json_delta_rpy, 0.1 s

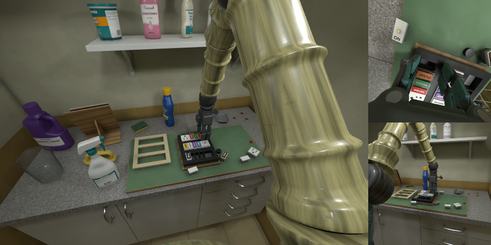R 716 -297 85, -1 1 -100, -100 2 1, 54. Base. Head -15 38. Camera 136 -22 657, 76 -21 -61, -27 -96 0

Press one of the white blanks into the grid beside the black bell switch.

{"arm": {"position": {"x": -19.3, "y": -13.9, "z": 1.3}, "rotation": {"roll": 0.0, "pitch": 0.1, "yaw": 8.4}}}
